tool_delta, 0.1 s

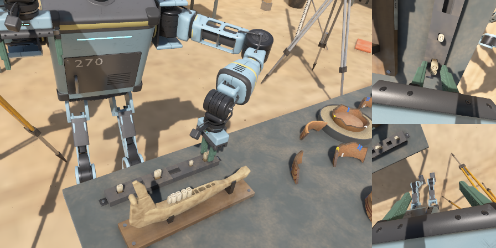R -341 409 708, 0 100 0, -93 0 -38, 110. L 150 721 748, -1 100 1, -51 -1 86, 32. Camera 1571, 7 62 78, 99 -11 0

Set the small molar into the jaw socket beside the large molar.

L500500500500500500468
